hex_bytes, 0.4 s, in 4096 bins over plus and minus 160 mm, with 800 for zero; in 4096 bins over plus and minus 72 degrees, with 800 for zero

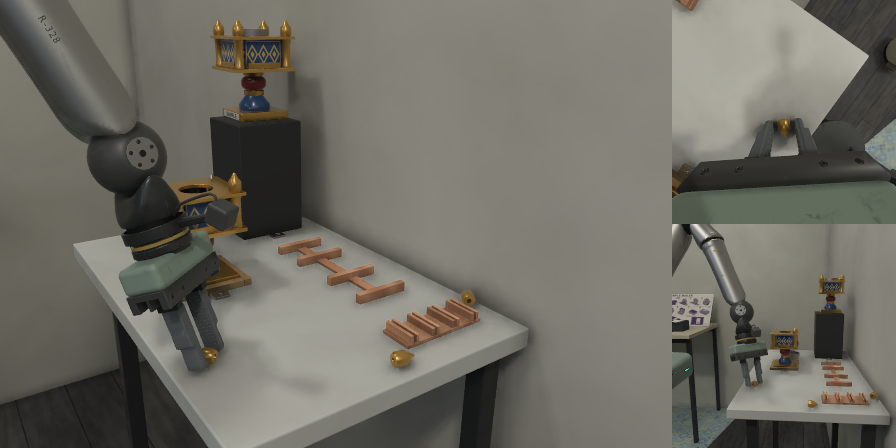R -144 341 565, 30 95 -8, -27 0 -96, 30. Base. Camera 357, 0 32 95, 100 -1 0

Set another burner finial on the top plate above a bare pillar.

800800800800800800FFF800800800
